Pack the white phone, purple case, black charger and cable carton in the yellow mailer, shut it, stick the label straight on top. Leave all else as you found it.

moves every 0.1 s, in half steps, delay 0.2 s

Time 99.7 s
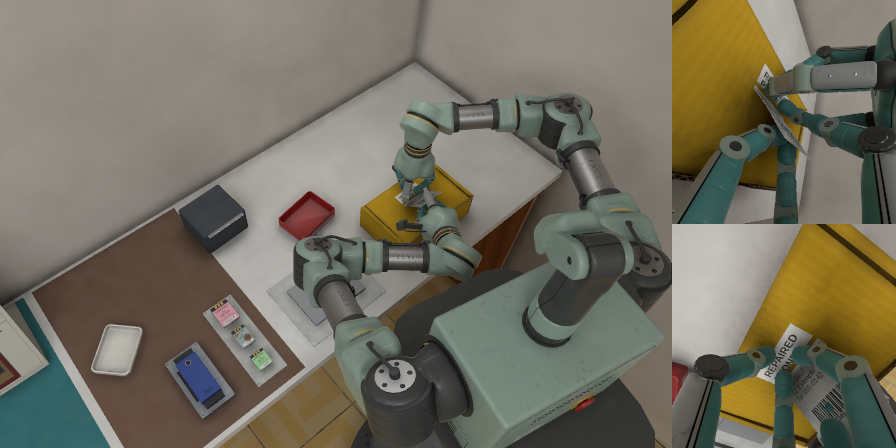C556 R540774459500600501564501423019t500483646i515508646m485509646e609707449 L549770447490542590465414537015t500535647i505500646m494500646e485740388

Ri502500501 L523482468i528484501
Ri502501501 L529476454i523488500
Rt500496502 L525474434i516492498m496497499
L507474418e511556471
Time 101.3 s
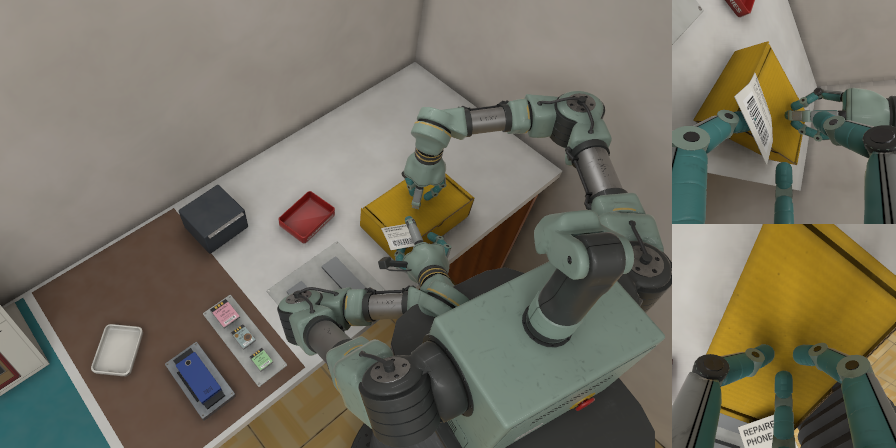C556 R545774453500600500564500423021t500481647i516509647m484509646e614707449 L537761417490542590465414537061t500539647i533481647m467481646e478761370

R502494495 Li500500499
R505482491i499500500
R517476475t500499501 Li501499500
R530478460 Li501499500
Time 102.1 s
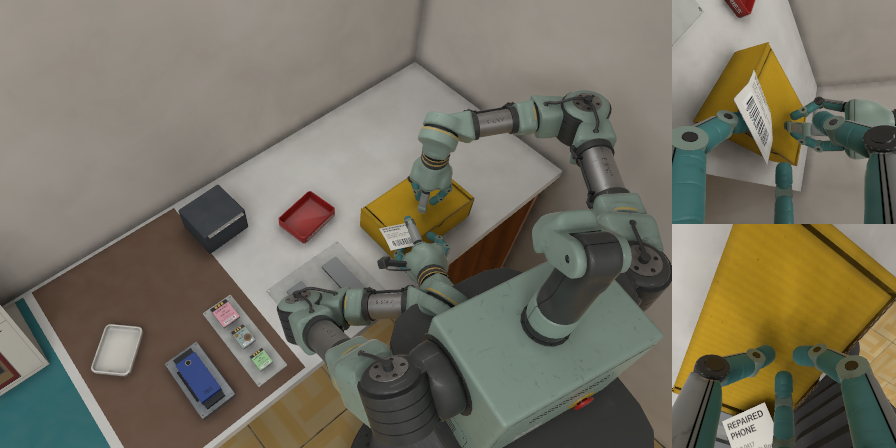C556 R549772448500600501564500423020t500482647i515509646m484509646e619707449 L537761417490542590465414537061t500539647i533481646m467481646e478761370

R499516498
R498506496
R500488496
R502472495
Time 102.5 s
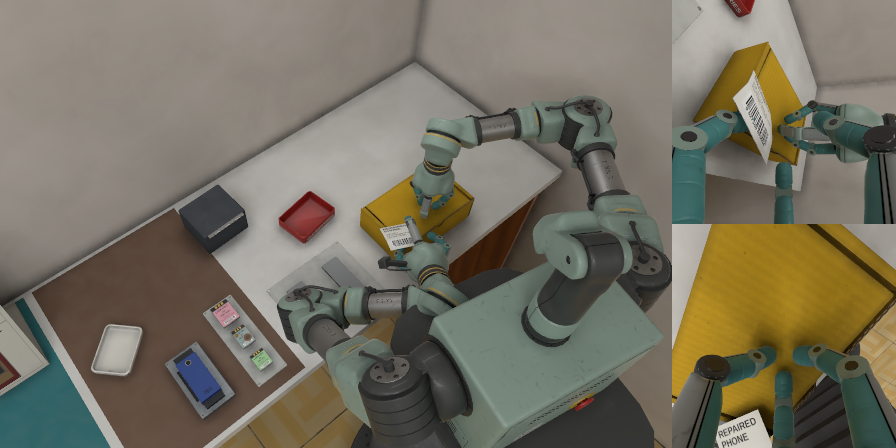C556 R549775448500600501564501423019t500484646i515509646m484509646e619709449 L537761418490542590465414537062t500539647i534481646m467481646e478760370

R500470496
hold
hold
Li501499501
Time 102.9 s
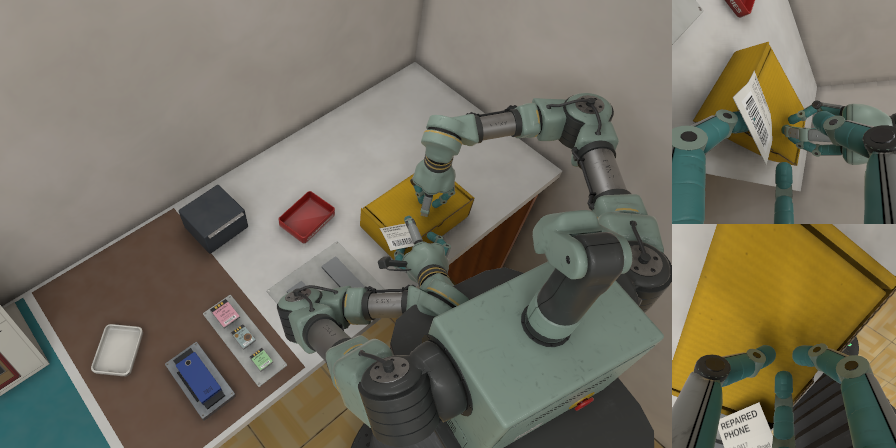C556 R549772448500600500564500423020t500482647i515509646m484509646e619706449 L537761418490542590465414537062t500539647i534481646m467481646e478760370

R499496498
hold
Li499500500
R498496496
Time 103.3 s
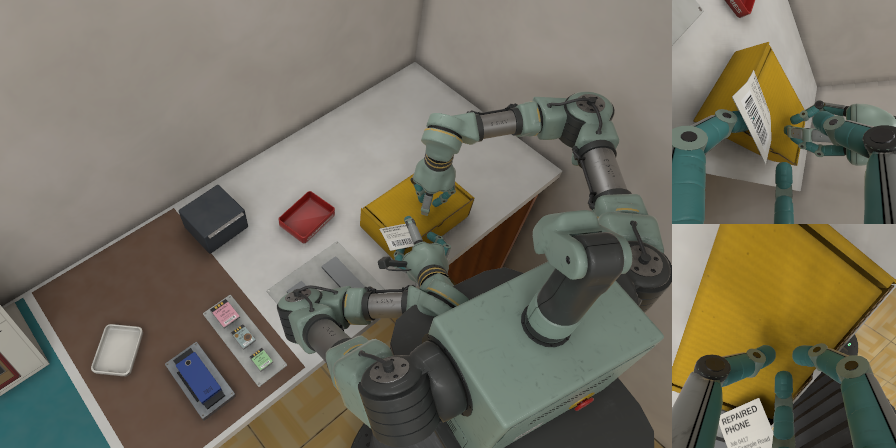C556 R549771448500600500564500423020t500482647i515509646m484509646e619706449 L537761418490542590465414537062t500539647i535480647m467481646e478760370

R496496495 Li499501500
hold
hold
Li499501499
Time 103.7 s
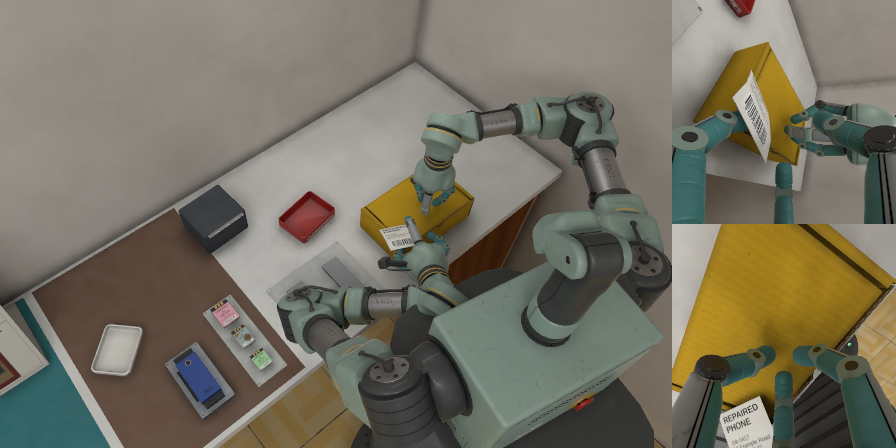C556 R549771447500600500564500423020t500482647i515509646m484509646e619706449 L537761418490542590465414537062t500539647i534480647m467481646e478760370

hold
hold
hold
hold
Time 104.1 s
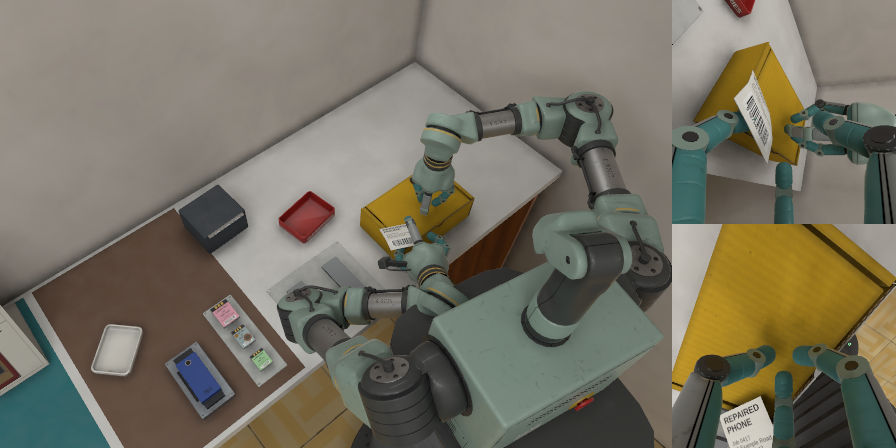C556 R549771447500600500564500423020t500482647i515509646m484509646e618706449 L537761418490542590465414537061t500539647i533481646m467481646e478760370

Li501499500
hold
R501494497t500498499i502501500m498501500
R511466504t500491499i508504500m492505500
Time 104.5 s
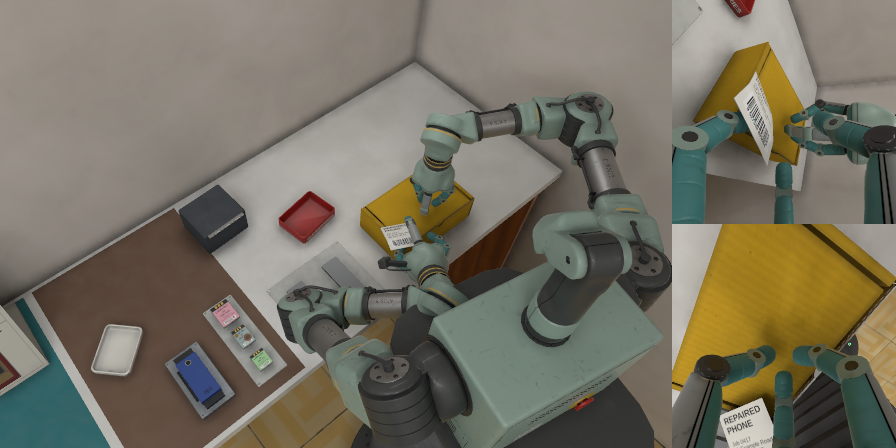C556 R549771447500600500564500423020t500482647i515509646m484509646e618706449 L537761418490542590465414537061t500539647i533481646m467481646e478760370

R525432515
R547416527t500494500 Li501500501
R569422535
R589440541
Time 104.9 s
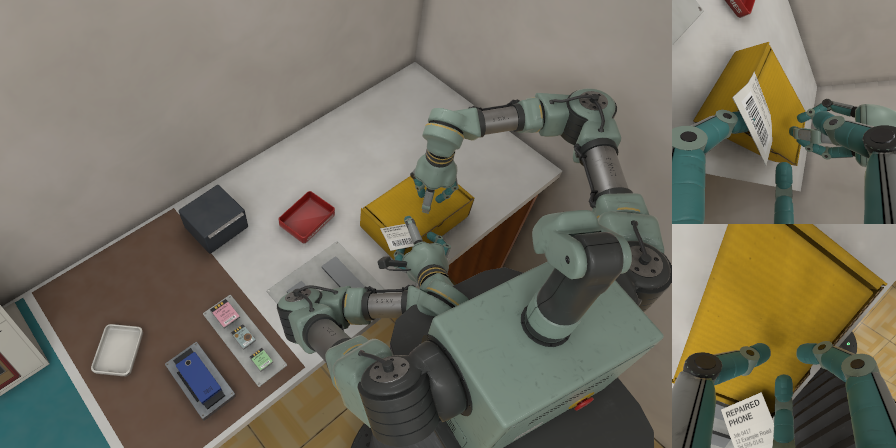C556 R551765449500600500564500423035t500474646i522513646m478513646e623700449 L537761418490542590465414537062t500539647i534481646m467481646e478760370

R599450545
R605456547 Li499500500
R602458546
R576468531
